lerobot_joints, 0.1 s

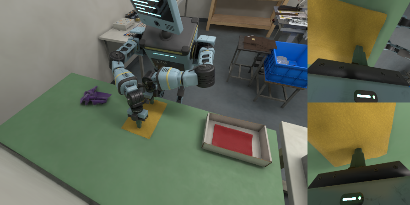R joints 128 1 -107 59 96 -69 -122, 642 23 16, 19 8 -98, 0 100 8, 0. L joints 132 15 -105 106 96 -76 -2, 436 11 14, -1 1 -100, -100 1 1, 0. Torso joints 334. Base. Camera 1038 339 751, -60 -31 -73, -41 91 -5
{"right_j1.pos": 127.6, "right_j2.pos": 0.9, "right_j3.pos": -106.5, "right_j4.pos": 59.2, "right_j5.pos": 96.3, "right_j6.pos": -69.1, "right_j7.pos": -121.6, "right_grip.pos": 0, "left_j1.pos": 131.7, "left_j2.pos": 14.5, "left_j3.pos": -104.7, "left_j4.pos": 105.5, "left_j5.pos": 96.4, "left_j6.pos": -76.3, "left_j7.pos": -1.8, "left_grip.pos": 0, "t1.pos": 334.5, "forward.pos": 0.0, "left.pos": 0.0, "turn_left.pos": 0.0}

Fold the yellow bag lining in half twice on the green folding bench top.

{"right_j1.pos": 127.4, "right_j2.pos": 0.9, "right_j3.pos": -106.6, "right_j4.pos": 59.0, "right_j5.pos": 96.4, "right_j6.pos": -68.9, "right_j7.pos": -121.5, "right_grip.pos": 0, "left_j1.pos": 131.5, "left_j2.pos": 14.6, "left_j3.pos": -104.8, "left_j4.pos": 105.3, "left_j5.pos": 96.3, "left_j6.pos": -76.2, "left_j7.pos": -2.1, "left_grip.pos": 0, "t1.pos": 334.4, "forward.pos": 0.1, "left.pos": 0.0, "turn_left.pos": 0.0}
